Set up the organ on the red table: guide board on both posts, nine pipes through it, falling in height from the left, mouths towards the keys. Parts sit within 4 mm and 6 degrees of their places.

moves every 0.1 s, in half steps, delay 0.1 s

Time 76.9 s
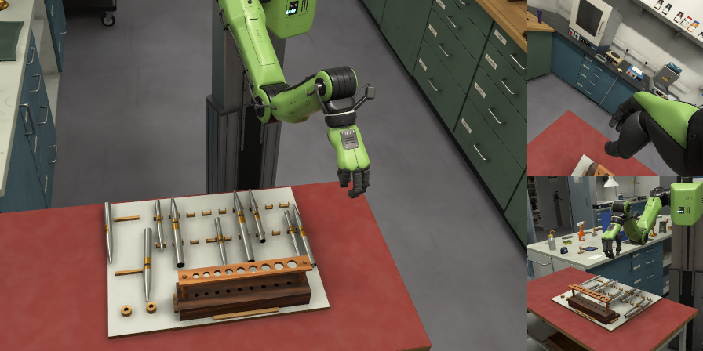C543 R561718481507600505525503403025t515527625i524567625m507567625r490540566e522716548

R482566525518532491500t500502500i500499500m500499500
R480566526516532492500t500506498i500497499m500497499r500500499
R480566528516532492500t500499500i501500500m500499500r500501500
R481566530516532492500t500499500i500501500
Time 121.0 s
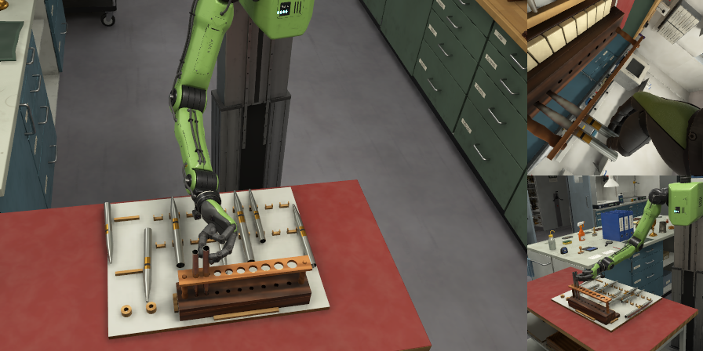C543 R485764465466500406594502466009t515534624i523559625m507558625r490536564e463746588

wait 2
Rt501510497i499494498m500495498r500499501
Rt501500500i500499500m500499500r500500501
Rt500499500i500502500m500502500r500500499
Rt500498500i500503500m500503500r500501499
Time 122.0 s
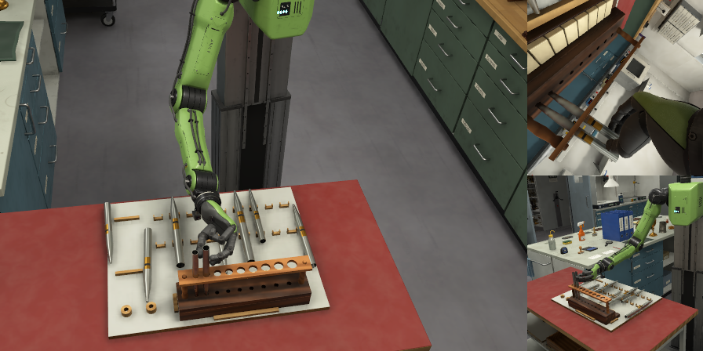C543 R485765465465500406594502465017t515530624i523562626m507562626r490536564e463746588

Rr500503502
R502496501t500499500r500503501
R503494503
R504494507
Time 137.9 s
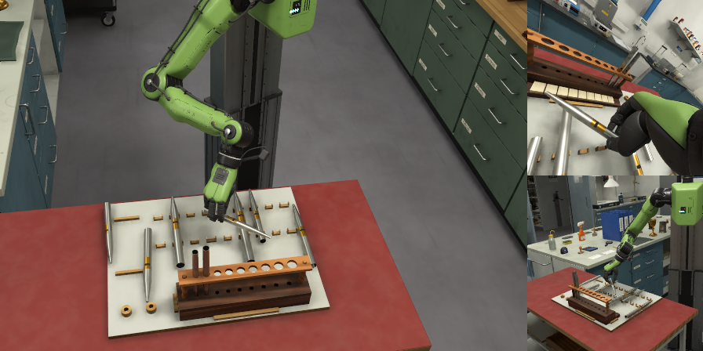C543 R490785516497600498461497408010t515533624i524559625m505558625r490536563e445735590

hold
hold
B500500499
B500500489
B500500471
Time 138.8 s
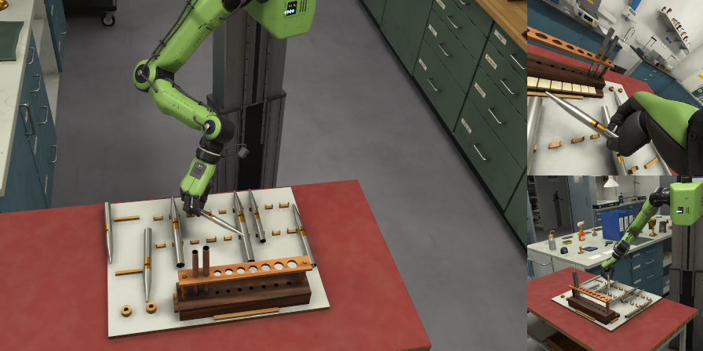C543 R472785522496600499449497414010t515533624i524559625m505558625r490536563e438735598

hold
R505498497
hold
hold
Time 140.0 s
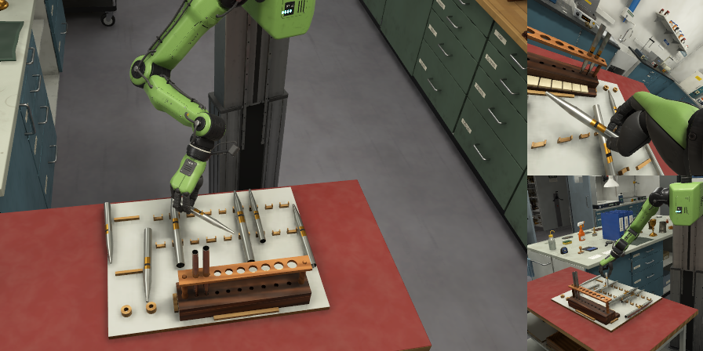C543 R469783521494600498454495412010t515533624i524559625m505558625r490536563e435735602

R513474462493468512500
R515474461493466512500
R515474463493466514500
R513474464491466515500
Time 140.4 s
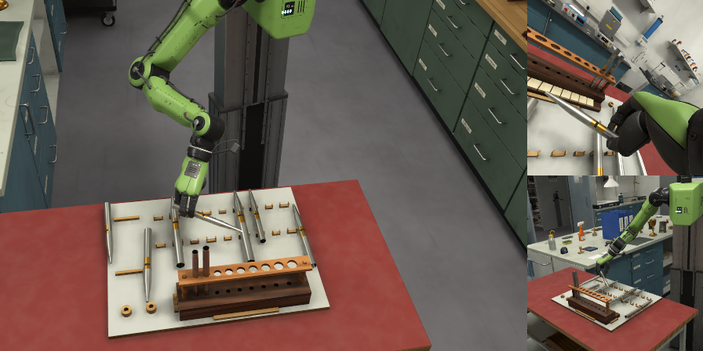C543 R471778512486599491477488403010t515533624i524559625m505558625r490536563e435734599

R513472464491466515500
R514474467490468517500
R515476469490468517500
R515476469490468517500
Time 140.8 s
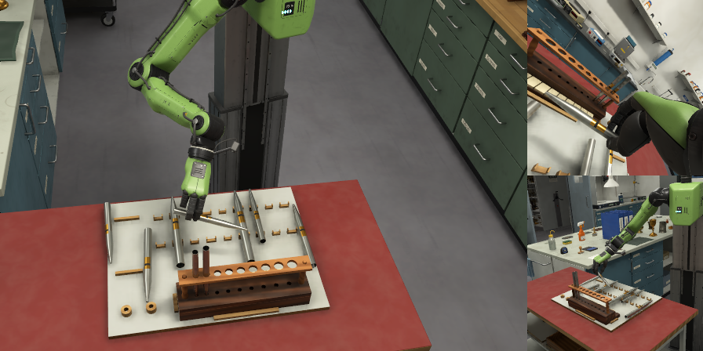C543 R473772505478595480503480402010t515533624i524559625m505558625r490536563e435733596

R515474469488470518500
R515474469488470518500
R515474471488470518500
R515474471487470520500
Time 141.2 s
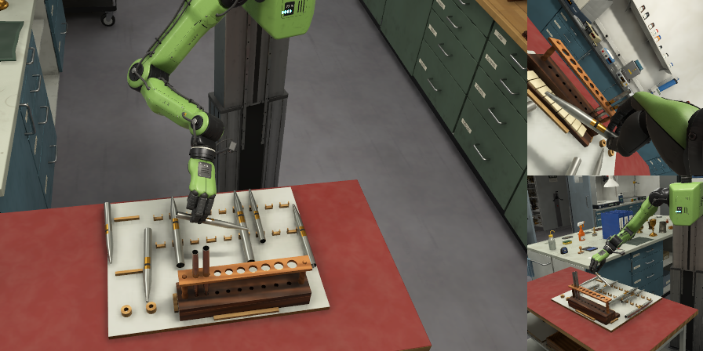C543 R476767497471590467528475407010t515533624i524559625m505558625r490536563e435732593

R515474471487472520500
R516474473485472520500
R516474473485472520500
R516472473483474521500
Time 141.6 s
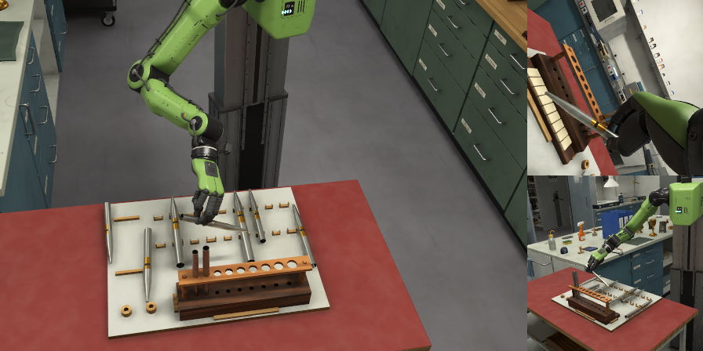C543 R479761491467581451551472419010t515533624i524559625m505558625r490536563e436732591

R516470475483474521500
R516472475483476521500
R516472475481476521500
R516472475481476521500
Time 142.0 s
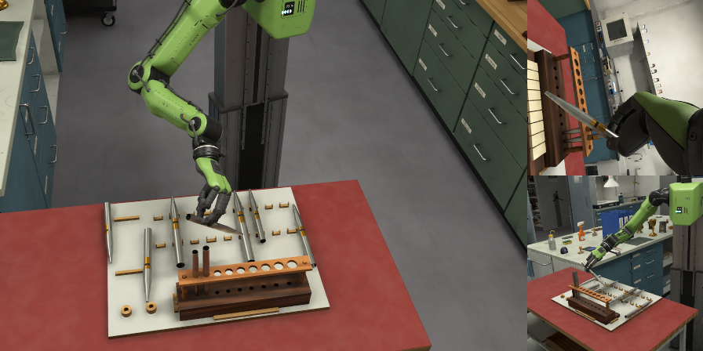C543 R482755485465568436569472433010t515533624i524559625m505558625r490536563e437732589

R517472477481478521500
R517472477479480522500
R515474480479480522500
R514474482477480522500
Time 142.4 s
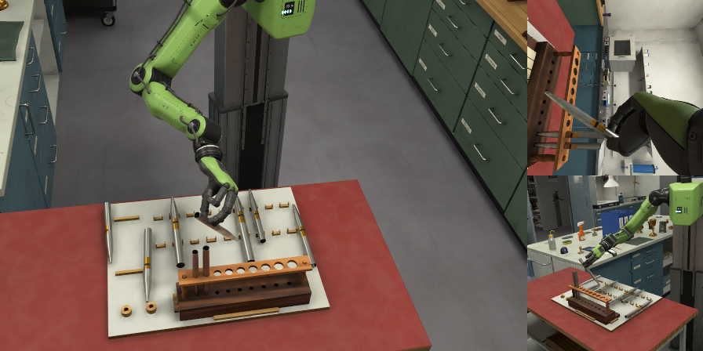C543 R486748479467552421583476449010t515533624i524559625m505558625r490536563e438732588

R514478484477480524500
R514478484477482524500
R513480484477484522500
R513482484475484523500
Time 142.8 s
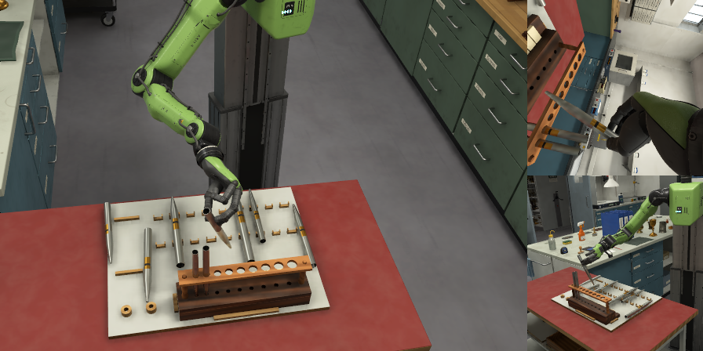C543 R489742475471533410592485465010t515533624i524559625m505558625r490536563e439732587

R511488485475486523500
R509492485477488522500
R506496484478492520500
R504502483482494517500
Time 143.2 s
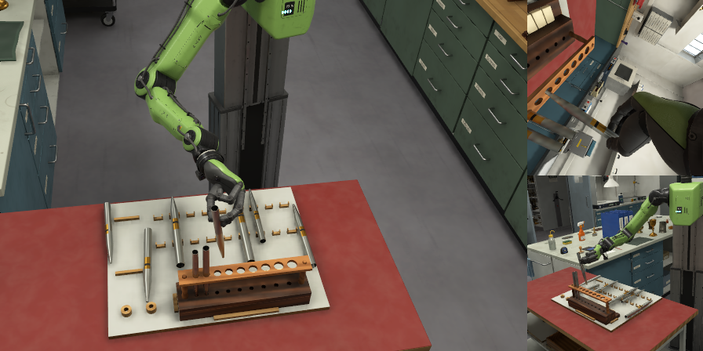C543 R491739472476515404597495475010t515533624i524559625m505558625r490536563e441734586

R501508481486498512500
R499510482493502506500
R499508488497502503500
R500504494
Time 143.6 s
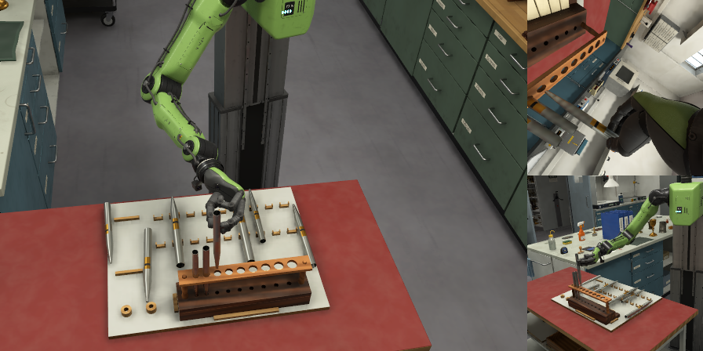C543 R491740467477503403597502477010t515533624i524559625m505558625r490536563e445736585

hold
hold
hold
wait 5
R502506501
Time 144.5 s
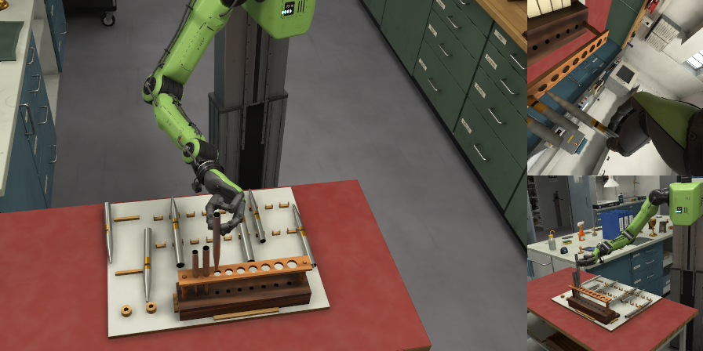C543 R491741467477502403597502477010t515533624i524559625m505558625r490536563e446737584

R504514501499500502500
R504524501
R502528501
R500532502
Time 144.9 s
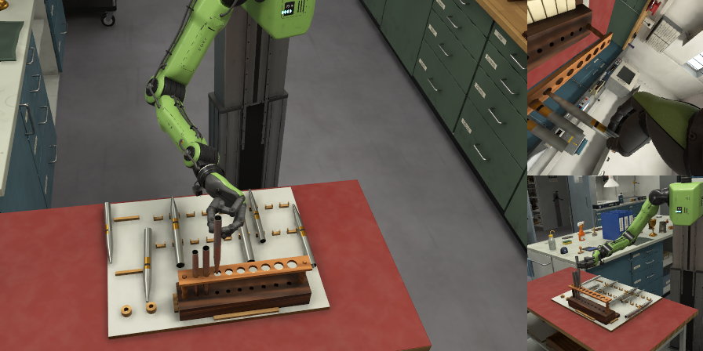C543 R492745467477501403597503477010t515533624i524559625m505558625r490536563e448738585

R500536502
R500538500
R500540500
R500540500
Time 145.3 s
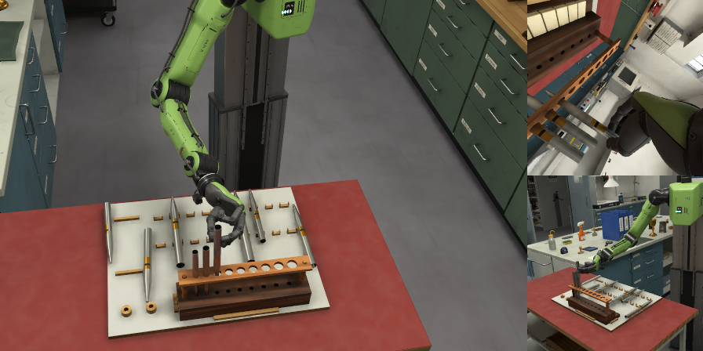C543 R492751467477501403597503477010t515533624i524559625m505558625r490536563e451740586

R500538500
R500532500
R500526502
R500520502
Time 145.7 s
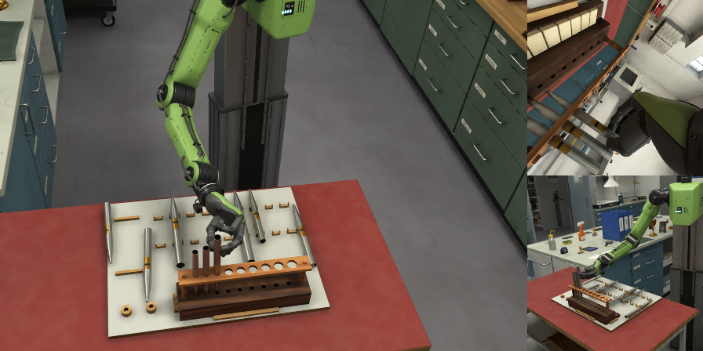C543 R492760467477501403597503477010t515533624i524559625m505558625r490536563e455742587

R500518502
R500514500
R500514500
R500514500
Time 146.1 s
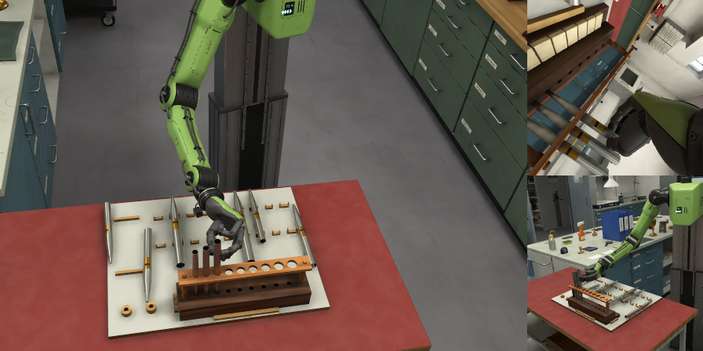C543 R492764467477501403597503477010t515533624i524559625m505558625r490536563e457743587

R500514500
R500510500
R502506500
R502504500502500500500
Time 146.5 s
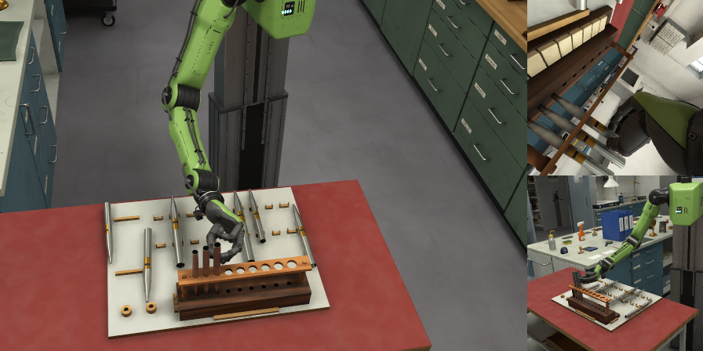C543 R491766467476501403597503476010t515533624i524559625m505558625r490536563e458744587

R500504500
R500502500500500500500
hold
hold
R500502500t501511497i499495499m500494498r500499501
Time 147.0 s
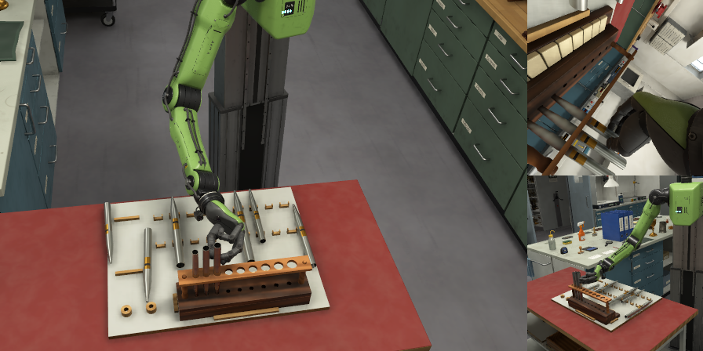C543 R492767467476501403597503476010t515533624i524559625m505558625r490536563e459744587

Rt501500500i500499500m500499500r500500499
R500500502t500498500i500501500m500501500r500501500
R502498501t500498500i500503500m500503500r500501500
R503494503t500498500i500504500m500504500
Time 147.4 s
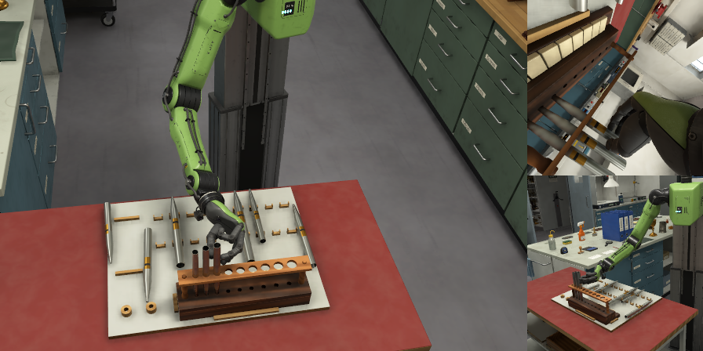C543 R492767467476501403597503476014t515530624i524560626m505559626r490536563e459744587

R502492510500498500500
R503490518500496500500t500499500m500502500r500501501
R505488526500496500500i500501500r500502502
R508482537502494500500m501501500r500503502
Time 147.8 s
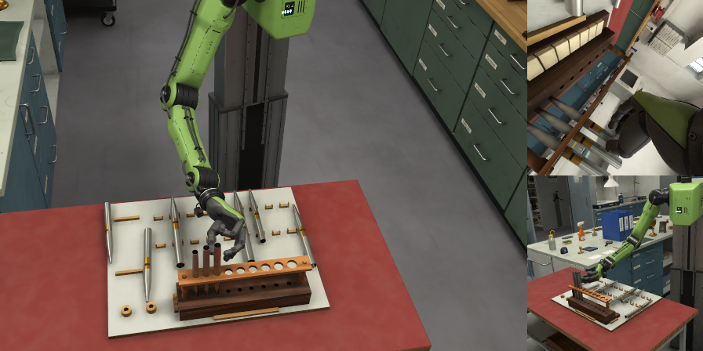C543 R492765469478502403597503478019t515529624i524563626m505563626r490536564e457744588

R508476547502492501500
R497464552507492504500r500502501
R482452552514494507500
R474438550521496509500
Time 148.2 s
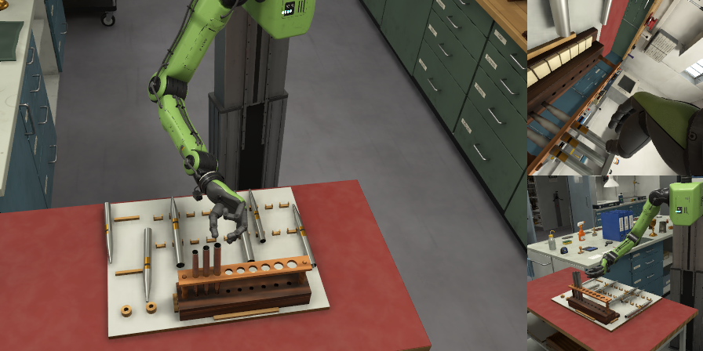C543 R493759479483506402599506484019t515529624i524564626m506564626r490540566e448742595

R473432546523500511500
R479436540522504513500
R487448536519506512500
R491460529515506509500
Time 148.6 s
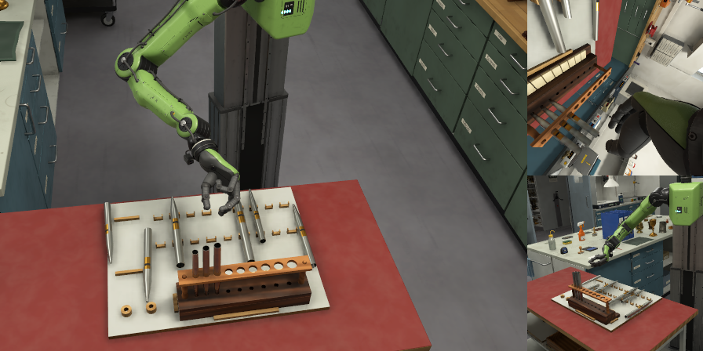C543 R488746489482521404598516485019t515529624i524564626m506564626r490540566e428725594

R495470522510504508500
R497484513
hold
hold
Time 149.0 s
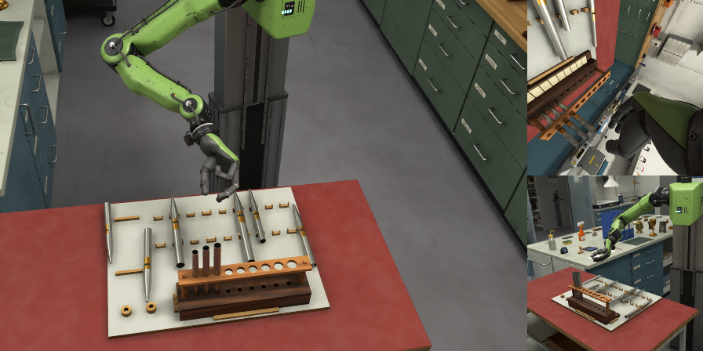C543 R487741493478526406596521484019t515529624i524564626m506564626r490540566e420713590

hold
B500500501
B500500511
B500500529
R504500499 B500500545
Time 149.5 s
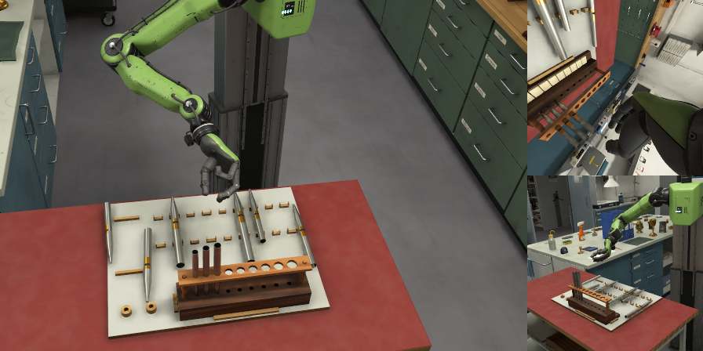C543 R487742493479526406596521484019t515529624i524564626m506564626r490540566e421713589

B500500550
B500500542
B500500525
R497498503
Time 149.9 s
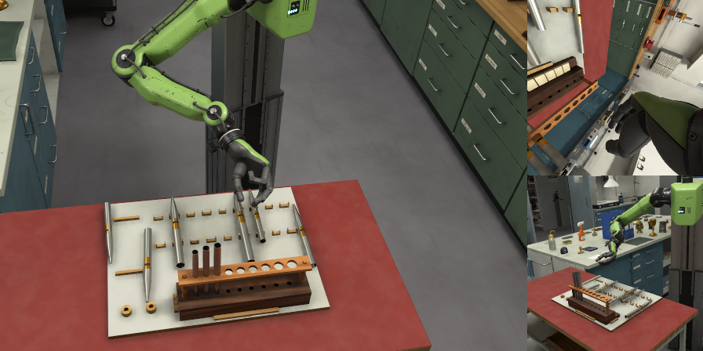C543 R510742490492526404598521497019t515529624i524564626m506564626r490540566e430713577

R494498501
hold
hold
hold
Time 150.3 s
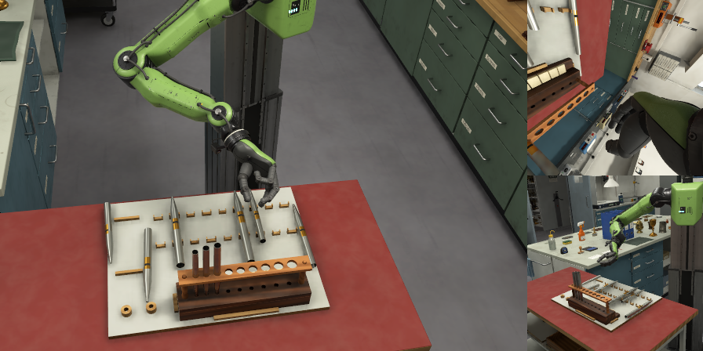C543 R511741490493526404598521499019t515529624i524564626m506564626r490540566e431713575

hold
hold
hold
R500504500
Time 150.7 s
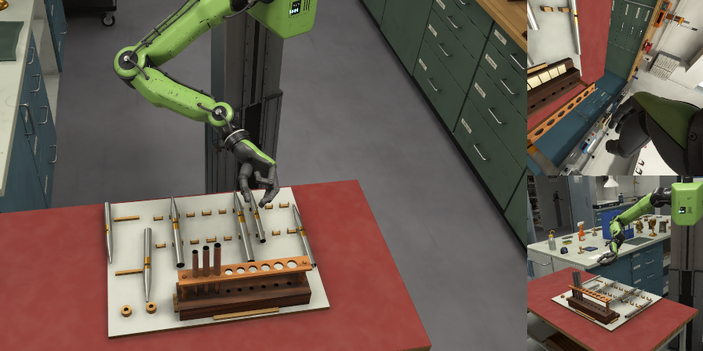C543 R511742490493526404598521499019t515529624i524564626m506564626r490540566e431713575

R502512500e500512500
R502524500e500524498
R500536500e500534498
R500544500e501546504
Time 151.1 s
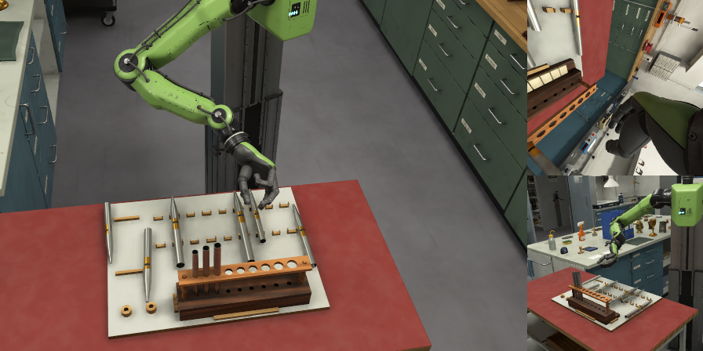C543 R511743490493526404598521499019t515529624i524564626m506564626r490540566e431716576

R500554500e504558509
R500550500e503552505
R502542501e500544502
R502540501e500540498
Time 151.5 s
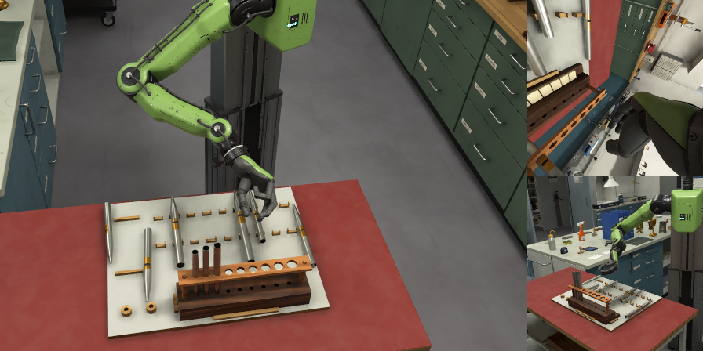C543 R511755490493526404598521499019t515529624i524564626m506564626r490540566e432726577

R500542500e500542498
R500542500e500542500
R500542500e500542500
R500542500e500544500
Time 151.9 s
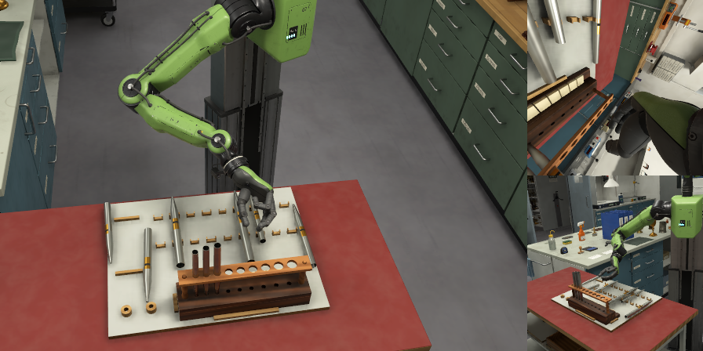C543 R511763490493525404598521499019t515529624i524564626m506564626r490540566e432735577

R500542500e500542500
R500540500e500540500
R500538500e500540500
R500536500e500536498
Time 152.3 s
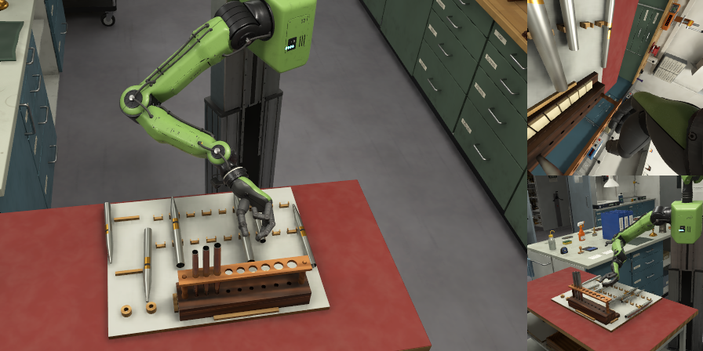C543 R511773490493525404598521499019t515529624i524564626m506564626r490540566e432744577

R502536501e500536498
R502540501e500540498
R500538500e497538497
R500530500e496526491
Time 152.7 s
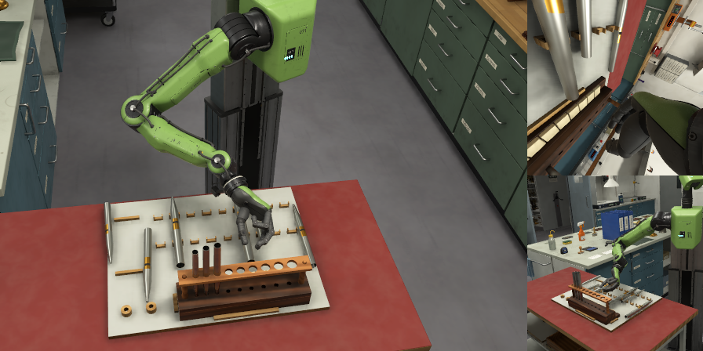C543 R511780490493525404598521499019t515529624i524564626m506564626r490540566e432753577

R500518500e496516493
hold
hold
R500504508505496497500t500498500i500502500m500502500
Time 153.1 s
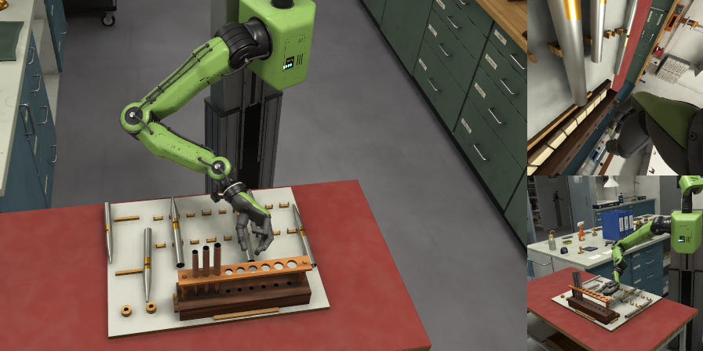C543 R511785490493526404598521499019t515529624i524564626m506564626r490540566e431756575

R498508515515492492500t500497500i500503500m500503500
R497512519522488490500
R499512521526488489500
R502512522530488490500
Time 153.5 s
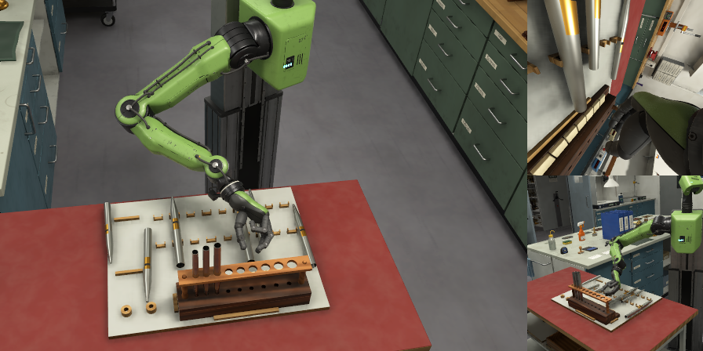C543 R511787493500534406599516505024t514527624i524566626m506566626r490540566e427747572

R504512524533488492500
R506514525536488495500
R506512525536488495500
R509510527534490497500
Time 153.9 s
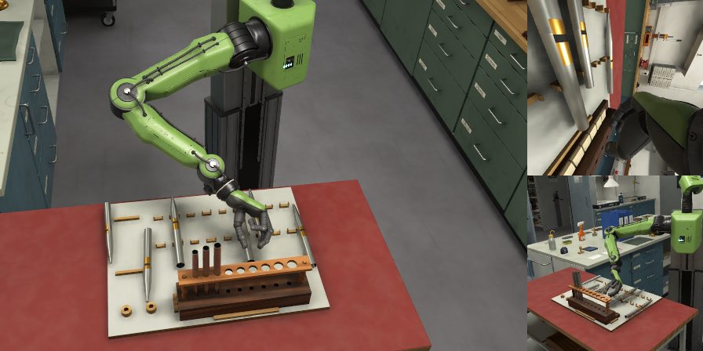C543 R512790498510555417598507517025t514526624i524567626m506567626r490540566e427728563

R511508526535492499500
R513506528536492503500
R513504526536494503500
R513502526536496505500
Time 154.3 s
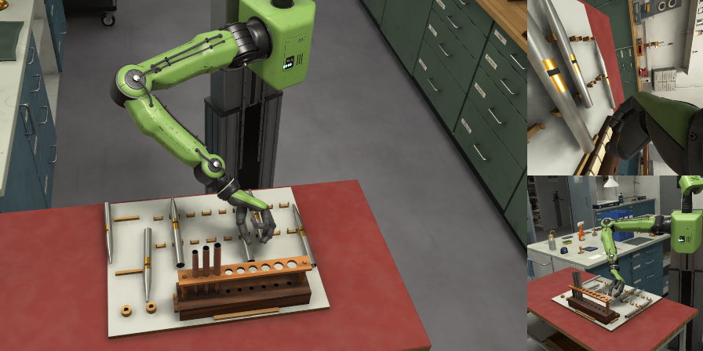C543 R514793503516572432597501524025t514526624i524567626m506567626r490540566e433712555

R513500528536496505500
R514500530537496507500
R511500528535498509500
R509500529534500512500
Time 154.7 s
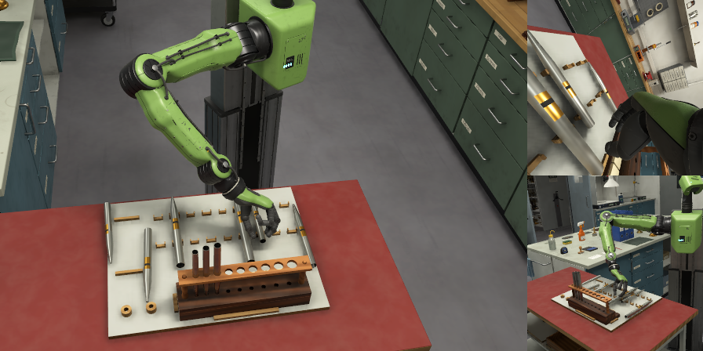C543 R518794511515589457596498528025t514526624i524567626m506567626r490540566e443699547

R508500531534500512500
R505504534535500514500
R503506534533502516500
R501508535531502517500
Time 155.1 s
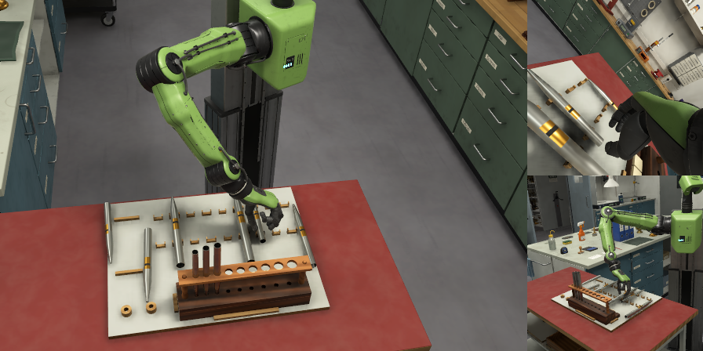C543 R519795518506598481596499527025t514526624i524567626m506567626r490540566e454691541

R498508533529502517500
R498508532525502516500
R497508528520502515500
R498510523513504511500
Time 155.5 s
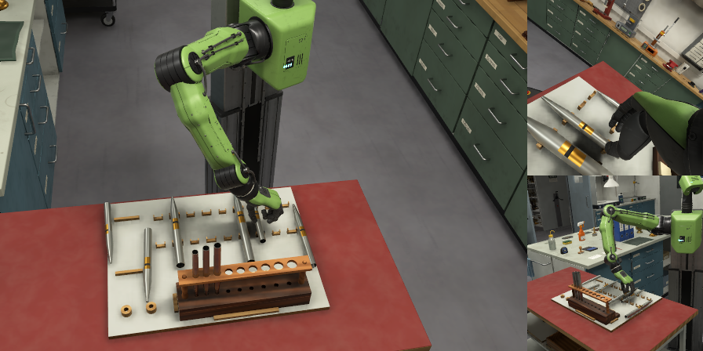C543 R518796526494600502596505526025t514526624i524567626m506567626r490540566e465687538

R496512517508504508500
R497508511503502505500
hold
hold
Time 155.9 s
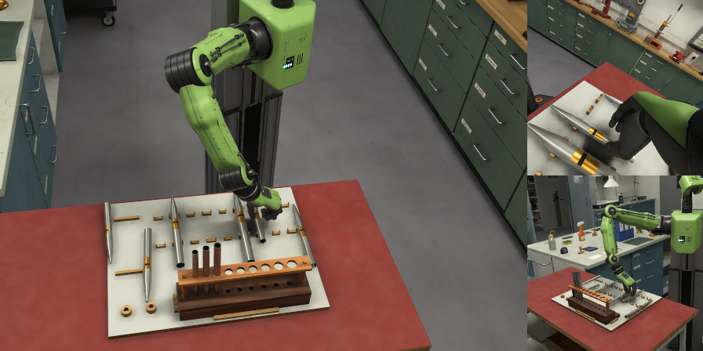C543 R517799530487599510596510525025t514526624i524567626m506567626r490540566e470687536

hold
hold
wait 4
R502508501497502503500
R502514501493502504500
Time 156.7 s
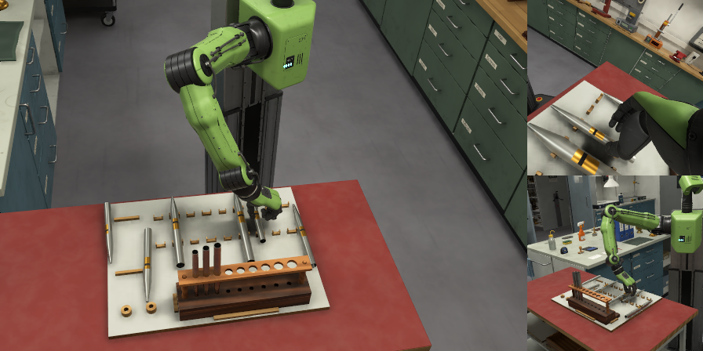C543 R517799530487599509596510525025t514526624i524567626m506567626r490540566e470687536

R503516503491502504500
R501514504490502502500
R499514502490502502500
R499514502490502502500
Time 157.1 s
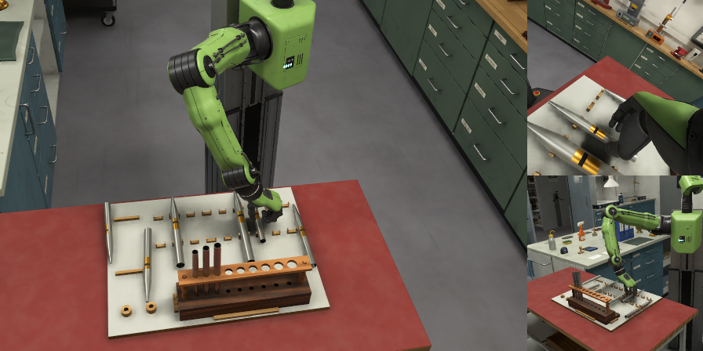C543 R518802531485599504596514522025t514526624i524567626m506567626r490540566e471687535

R500514502491502504500
R500514502491502506500
R500514502492502508500
R502512501494502508500
